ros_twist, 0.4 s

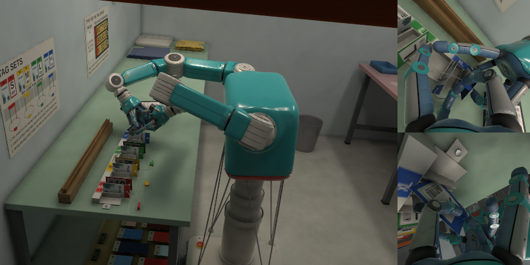R 469 -101 76, -66 23 -72, -75 -8 66, 12, tips 0 -13 111, 94 0 110, 0 13 111, -94 0 110. L 475 -75 83, 82 -3 -58, 57 -3 82, 2, tips 0 8 111, 76 0 121, 0 -8 111, -75 0 122. Base. Camera 227 1302 788, 0 -89 -46, -100 -5 8

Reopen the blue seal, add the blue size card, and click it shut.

right_twist: {linear: {x: -0.002, y: -0.005, z: 0.000}, angular: {x: 0.00, y: 0.00, z: 0.00}}
right_gripper: {position: 0.013}
right_thumb: {thumb_x: 0.000, thumb_y: 0.000, thumb_z: 0.000}
right_index: {index_x: 0.000, index_y: 0.000, index_z: 0.000}
right_middle: {middle_x: 0.000, middle_y: 0.000, middle_z: 0.000}
right_ring: {ring_x: 0.000, ring_y: 0.000, ring_z: 0.000}
left_twist: {linear: {x: 0.000, y: 0.000, z: 0.000}, angular: {x: 0.00, y: 0.00, z: 0.00}}
left_gripper: {position: 0.000}
left_thumb: {thumb_x: 0.000, thumb_y: 0.000, thumb_z: 0.000}
left_index: {index_x: 0.000, index_y: 0.000, index_z: 0.000}
left_middle: {middle_x: 0.000, middle_y: 0.000, middle_z: 0.000}
left_ring: {ring_x: 0.000, ring_y: 0.000, ring_z: 0.000}
cmd_vel: {linear: {x: 0.000, y: 0.000}, angular: {z: 0.000}}
